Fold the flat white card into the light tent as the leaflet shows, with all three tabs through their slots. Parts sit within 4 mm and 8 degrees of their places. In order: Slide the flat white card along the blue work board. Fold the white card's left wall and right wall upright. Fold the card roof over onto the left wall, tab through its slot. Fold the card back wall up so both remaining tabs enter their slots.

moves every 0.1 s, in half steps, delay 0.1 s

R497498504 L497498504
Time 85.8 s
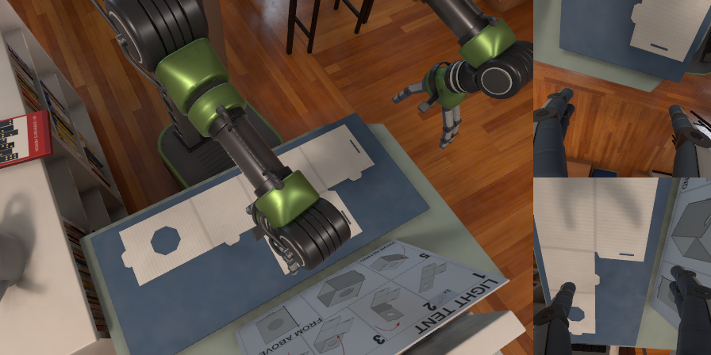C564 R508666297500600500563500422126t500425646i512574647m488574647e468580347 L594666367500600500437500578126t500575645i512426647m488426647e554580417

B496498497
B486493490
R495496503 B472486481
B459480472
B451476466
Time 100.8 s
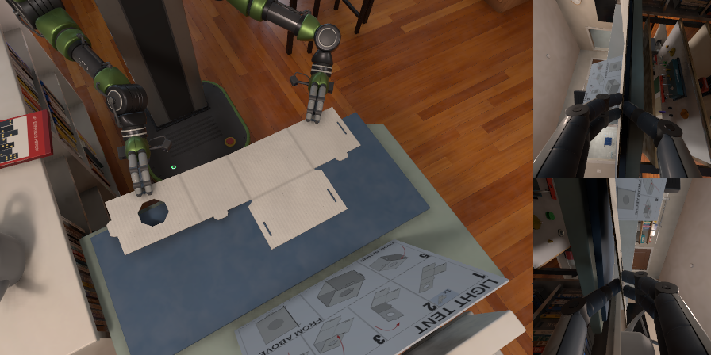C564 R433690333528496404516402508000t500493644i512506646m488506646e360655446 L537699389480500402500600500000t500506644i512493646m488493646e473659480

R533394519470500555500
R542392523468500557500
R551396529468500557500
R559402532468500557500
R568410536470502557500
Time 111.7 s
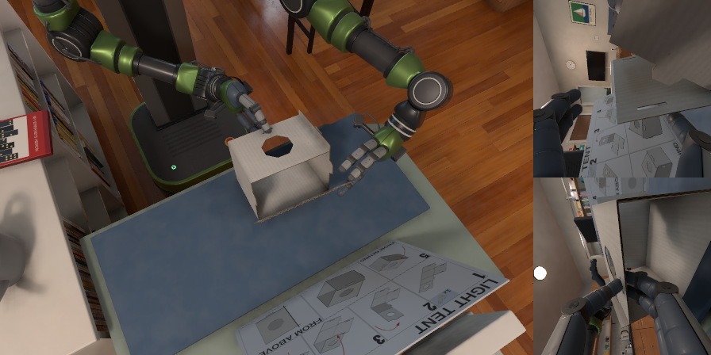C564 R505667359564505424498600505000t500493644i512505645m488507647e388659424 L545658324426514434511599509113t500566645i512436647m488437647e526626424

R514508472 L487478522500512500500t500498501
L484486529500508500500
L481492533
Ri500485492m500482490 L481494531
L482498529502502502500
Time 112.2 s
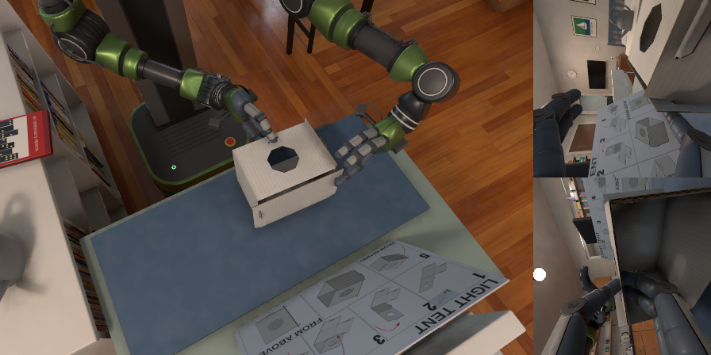C564 R508667354564505424498600505000t500492644i512504645m488505646e392659422 L543654329422515439513599507111t500565646i512436647m488437647e526626425

L481500525t500499500
hold
L488502510
hold
hold
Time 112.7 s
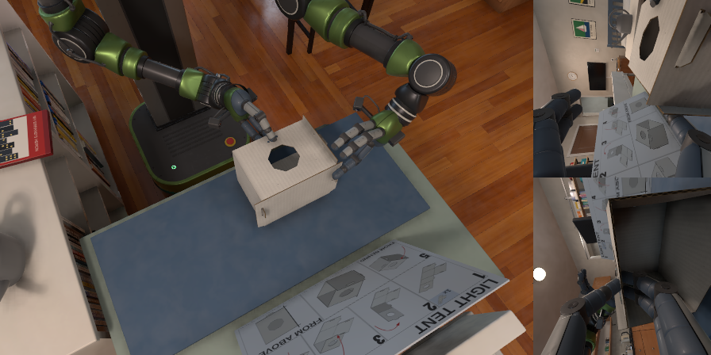C564 R507667354564505424498600505000t500492644i512504645m488505645e392659423 L542653332421515440514599506111t500565646i512436647m488437647e524630428

hold
R509506486509500506500 L503504486
R513502476518498510500t500517492i500489495m500487494 L518502473
R513502478t500506497i500496498m500495498 L533498476t500499500
R506502489511500506500t500499500i500501500m500501500 L548494496
R500504500t500498500i500502500m500502500 L563492523
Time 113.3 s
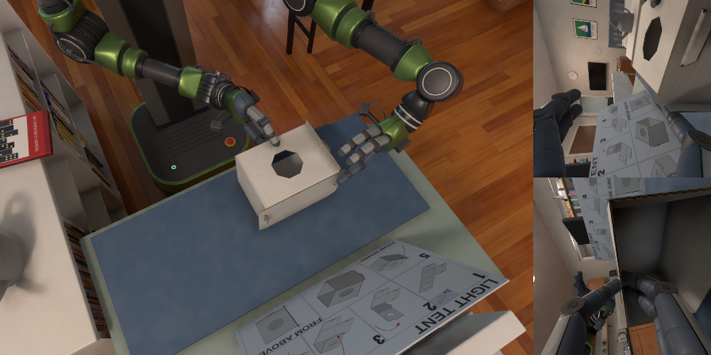C564 R509667351565513425494599512000t500491644i512505646m488506646e392659422 L545653329421514440512599507111t500565646i512436647m488437647e527625424

R492502509t500497500i500503500m500503500 L568488545t500501500
R479502524t500497500i500504500m500504500 L565488560
R465500542t500491500i500511500m500511500 L556488565
R446500562t500490500i500511501 L540488555
R438498573m500508501 L526490542
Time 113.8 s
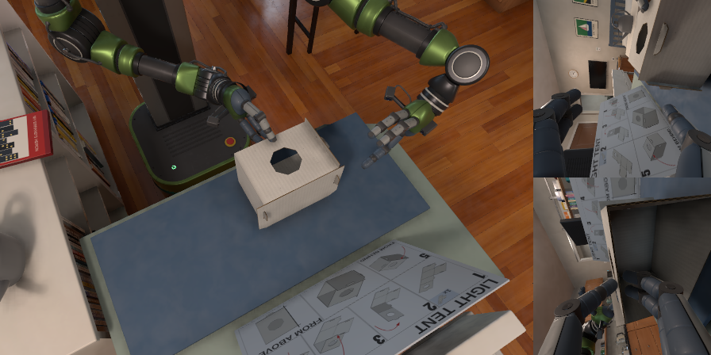C564 R506668355564515425492599514012t500483645i512512645m488512646e389659424 L560652339421514440511599508112t500565645i512436647m488437647e535620427

R439498567t500498501i500505501 L511492525
R453498552m500502501
R471500531
Rm500501500
Rt500501500
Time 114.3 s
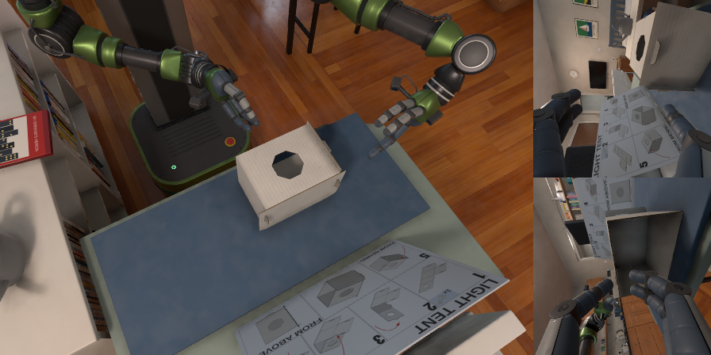C564 R496668367564515425493599514022t500479646i512518646m488518647e376659427 L562651343421514440511599508112t500566645i512436647m488437647e537620430

R498498502
hold
hold
hold
R498498502
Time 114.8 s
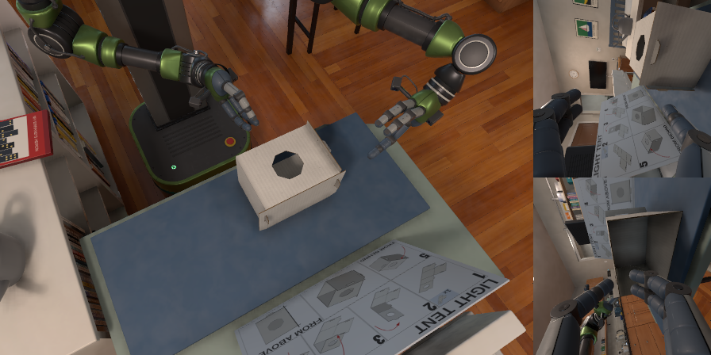C564 R496668367564515425493599514022t500480646i512518646m488519647e375659427 L562651343421514440511599508112t500566645i512436647m488437647e537620430

hold
hold
hold
hold
hold
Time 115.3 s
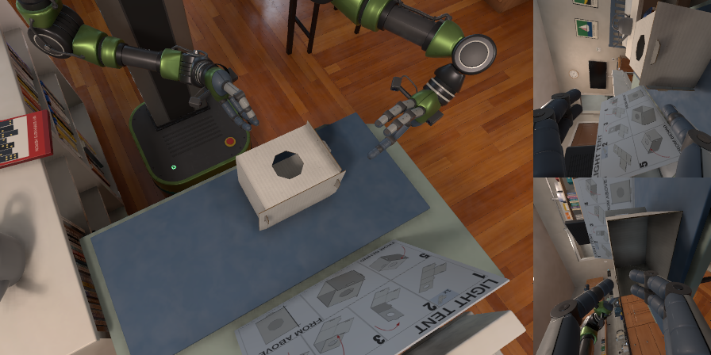C564 R496668367564515425493599514022t500480646i512518646m488519647e375659427 L562651343421514440511599508112t500566645i512436647m488437647e537620430

done
